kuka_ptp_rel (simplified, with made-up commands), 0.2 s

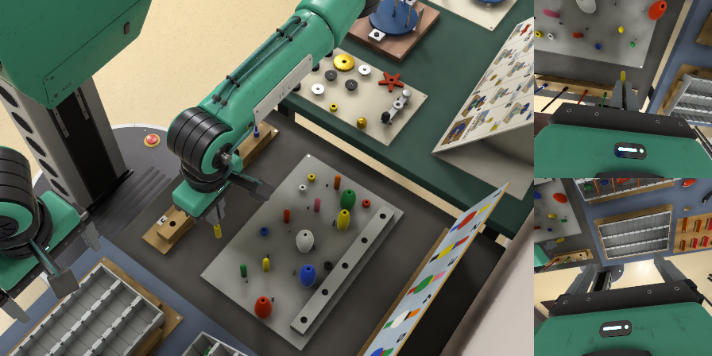R joints 113 69 -89 120 -71 105 -127, 451 -344 1063, 0 0 -100, 0 -100 0, 110. L joints 91 7 -92 99 90 -88 92, 481 -95 892, 1 0 -100, 0 -100 0, 4. Torso joints 547. Base. Camera 858 -423 1797, -33 41 -85, 79 61 -2

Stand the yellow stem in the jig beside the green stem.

R: PTP_REL {A1 0.22, A2 -0.13, A3 0.11, A4 -0.17, A5 0.23, A6 0.24, A7 0.04}
L: PTP_REL {A1 -0.04, A2 -1.67, A3 0.09, A4 5.04, A5 -0.20, A6 0.00, A7 6.71}
L: GRIP(0.1)
SET_torso({t1 -2.4})
